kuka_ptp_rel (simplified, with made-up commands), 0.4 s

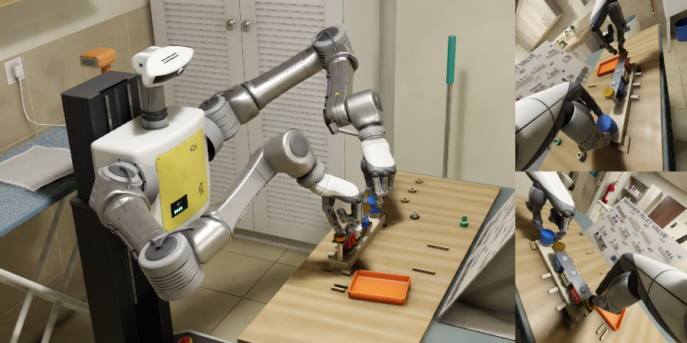R joints 75 55 -47 125 69 -84 54, 605 -94 116, 3 2 -100, 87 48 4, 0, tips 17 41 134, 18 60 135, 7 47 81, -11 44 72. L joints 107 72 -96 125 88 -40 33, 597 122 82, 1 -2 -100, -67 74 -3, 17, tips 15 -27 134, 17 -71 136, 7 -48 68, -11 -46 61. Torso joints 532. Base. Camera 1183 -1477 954, -45 79 -42, 88 47 -6

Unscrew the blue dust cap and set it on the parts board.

R: PTP_REL {A1 -0.13, A2 0.03, A3 -0.03, A4 0.06, A5 -0.11, A6 0.07, A7 0.00}
R: GRIP(0.2)
L: PTP_REL {A1 1.89, A2 -5.77, A3 -0.95, A4 5.29, A5 -18.17, A6 -24.40, A7 50.87}
L: GRIP(2.0)
SET_torso({t1 0.9})
